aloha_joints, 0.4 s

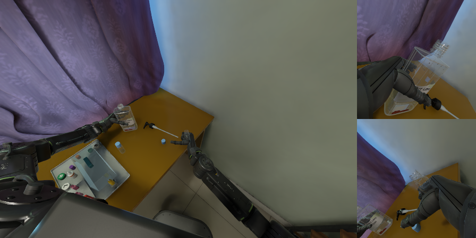R joints 15 14 -56 95 -44 -20 151, 479 116 866, 26 96 -14, 96 -26 -2, 29, tips 13 -12 102, 14 28 52, 4 31 57, -8 27 50, -20 33 46. L joints 28 67 -66 63 34 42 114, 529 434 848, 45 -85 -27, -89 -45 -8, 80, tips 12 7 104, 18 -86 105, 3 -85 105, -11 -86 102, -23 -84 88. Torso joints 730. Base. Head 14 49. Camera 129 22 1397, 64 16 -75, 25 -97 0
[0.484, 1.175, -1.150, 1.101, 0.598, 0.736, 1.982, 0.99, 0.012, 0.007, 0.104, 0.018, -0.086, 0.105, 0.003, -0.085, 0.105, -0.011, -0.086, 0.102, -0.023, -0.084, 0.088, 0.256, 0.251, -0.975, 1.662, -0.769, -0.343, 2.633, 0.36, 0.013, -0.012, 0.102, 0.014, 0.028, 0.052, 0.004, 0.031, 0.057, -0.008, 0.027, 0.050, -0.020, 0.033, 0.046, 0.730, 0.000, 0.000, 0.000, 0.251, 0.849]

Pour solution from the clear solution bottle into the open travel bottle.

[0.479, 1.188, -1.152, 1.098, 0.598, 0.752, 1.991, 0.99, 0.012, 0.007, 0.105, 0.018, -0.086, 0.105, 0.003, -0.085, 0.105, -0.011, -0.087, 0.102, -0.024, -0.085, 0.087, 0.256, 0.252, -0.976, 1.662, -0.769, -0.344, 2.633, 0.41, 0.013, -0.012, 0.102, 0.014, 0.033, 0.047, 0.004, 0.035, 0.050, -0.008, 0.030, 0.046, -0.017, 0.035, 0.046, 0.730, 0.000, 0.000, 0.000, 0.248, 0.848]
